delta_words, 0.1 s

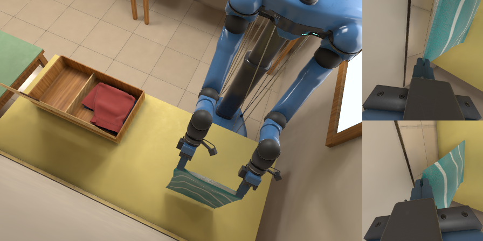R 83 910 183, -27 76 -60, 30 66 69, 5. L 316 910 79, -27 75 -60, 31 66 69, 3. Base. Camera 1403, 8 92 39, 100 -9 0

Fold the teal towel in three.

R left 1 down 1 near 1 tipaway 0 close 5 L near 1 tipaway 0 close 3 B500500500
